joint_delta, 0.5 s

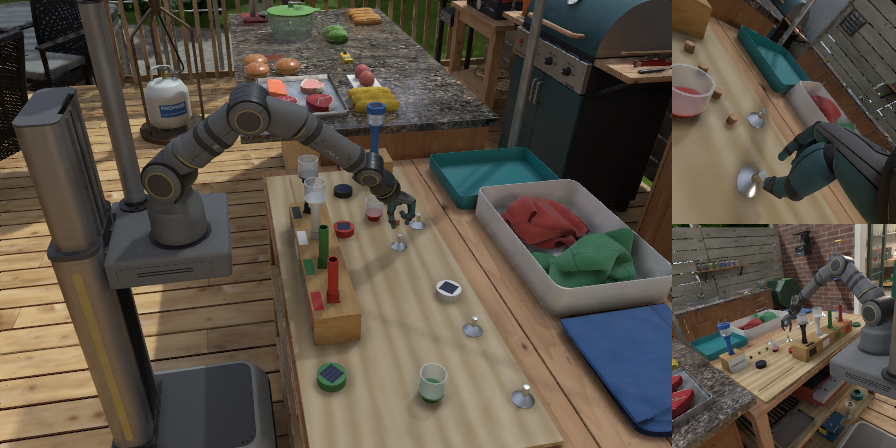R joints 21 43 19 88 11 17 -35, 615 -20 88, 0 1 -100, 97 25 0, 16, tips 12 20 105, 13 59 105, 5 37 63. Torso joints 532. Base. Camera 220 -1162 872, 16 82 -55, 98 -19 0

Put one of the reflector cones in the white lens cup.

R495544495495494462495488t500509500i500491500m500500500 B500500500
